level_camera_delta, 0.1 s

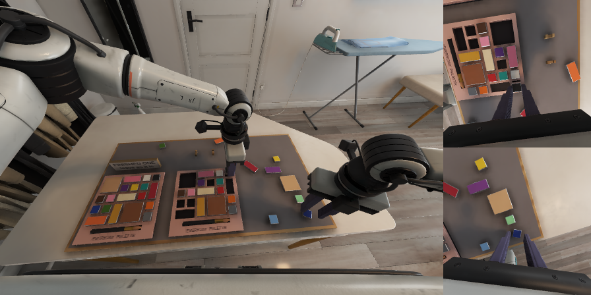R 265 446 137, 0 100 0, 93 0 -38, 36. L 31 451 280, 0 100 0, -8 0 100, 24. Base. Head 0 50. Camera 1303, 0 76 64, 100 0 0

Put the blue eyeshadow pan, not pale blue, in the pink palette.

R500515501500500500500 L500508500500500500493 B500500500
